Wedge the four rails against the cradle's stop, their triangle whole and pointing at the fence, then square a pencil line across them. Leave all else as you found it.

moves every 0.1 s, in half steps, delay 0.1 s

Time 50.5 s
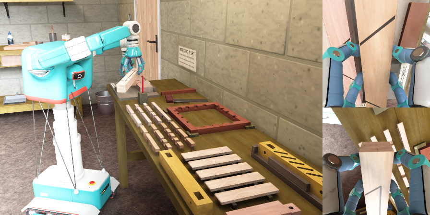C518 R467574636504600500560497420051t500468622i532500622m500533622r468500622e408539594 L446601728499600500453500412051t500532622i532500622m500468622r468500622e448546800

Ri461496479m501460474r540497472 L495534504501500497500e502512504
Ri461496479m501460474r540497472 L494544507e502516504
Ri461496479m501460474r540497472 L494542507499500498500
Ri461496479m501460474r540497472 L494532507
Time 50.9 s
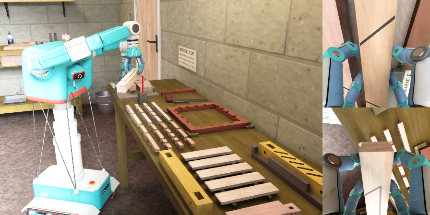C518 R467574636504600499560497420051t500468622i532500622m500533622r468500622e409539594 L446610729500600501453501412051t500532622i532500622m500468622r468500622e448549801

Ri461496479m501460474r540497472 L493520510
Ri461496479m501460474r540497472 L494506511
Ri461496479m501460474r540497472 L495500509
Ri461496479m501460474r540497472
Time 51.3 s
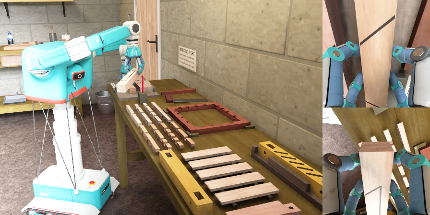C518 R467573636504600500560497420051t500468622i532500622m500533622r468500622e408539594 L445614730501600500453500412051t500532622i532500622m500468622r468500622e448552803

Ri461496479m501460474r540497472
Ri461496479m501460474r540497472 L496498506
Ri461496479m501460474r540497472 L496500506t500478491i467500484m500532485r532500485
Ri461496479m501460474r540497472 Lt500492498i488500497m500512497r512500497
Ri461496479m501460474r540497472 L495500509t500501500i501500500m500499500r499500500
Ri461496479m501460474r540497472 Lt500502500i502500500m500498500r498500500
Ri461496479m501460474r540497472 L495500509502500499500t500502500i502500500m500497500r497500500
